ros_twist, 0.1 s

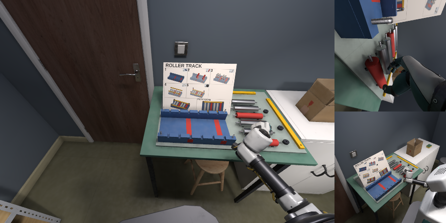R 365 -575 68, -16 -73 -67, 96 -26 5, 46, tips 15 16 124, 24 77 125, 6 78 125, -10 40 66, -21 39 60. Base. Camera 70 -22 654, 69 -14 -71, -20 -98 0

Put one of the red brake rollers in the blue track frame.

twist: {linear: {x: -0.004, y: -0.002, z: -0.056}, angular: {x: 0.00, y: 0.00, z: 0.00}}
gripper: {position: 0.046}
thumb: {thumb_x: 0.000, thumb_y: 0.000, thumb_z: 0.000}
index: {index_x: 0.000, index_y: 0.000, index_z: 0.000}
middle: {middle_x: 0.000, middle_y: 0.000, middle_z: 0.000}
ring: {ring_x: 0.000, ring_y: 0.000, ring_z: 0.000}
little: {little_x: 0.000, little_y: 0.000, little_z: 0.000}
cmd_vel: {linear: {x: 0.000, y: 0.000}, angular: {z: 0.00}}
